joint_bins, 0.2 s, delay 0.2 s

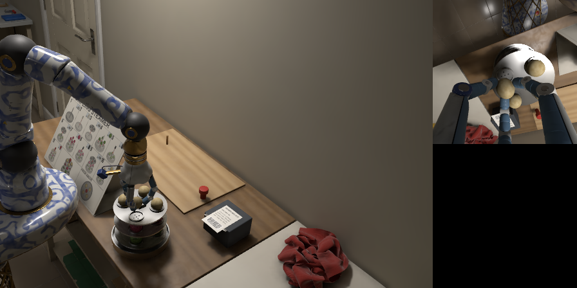R joints 85 10 34 116 -7 56 -87, 281 -298 1060, 0 0 -100, 76 64 0, 31, tips 0 -23 146, 20 12 146, -21 12 146. Torso joints 576. Base. Camera -189 -1107 1861, 58 62 -53, 76 -64 9

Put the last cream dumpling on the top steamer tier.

128 129 128 129 127 126 129 29 128 128 128 129 128 128 128 128 128 128 128 128 128
